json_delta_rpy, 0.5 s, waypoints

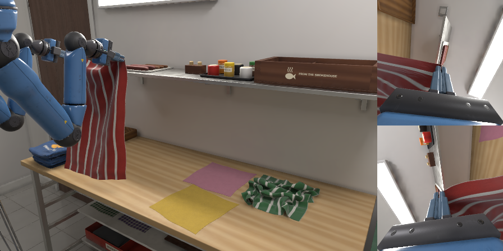R 588 -164 612, 95 1 -32, -32 -2 -95, 2. L 585 158 611, 95 1 -32, 32 -1 95, 2. Base. Camera -345 -1095 724, 80 52 -30, 54 -84 -2

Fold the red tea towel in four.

{"right": {"position": {"x": -3.0, "y": -0.2, "z": 1.5}, "rotation": {"roll": 0.0, "pitch": -0.2, "yaw": 0.0}, "grip": 0.06}, "left": {"position": {"x": -3.0, "y": -0.2, "z": 1.5}, "rotation": {"roll": -0.1, "pitch": -0.1, "yaw": 0.0}, "grip": 0.00}, "base": {"forward": -1.2, "left": 0.0, "turn_left": 0.0}}
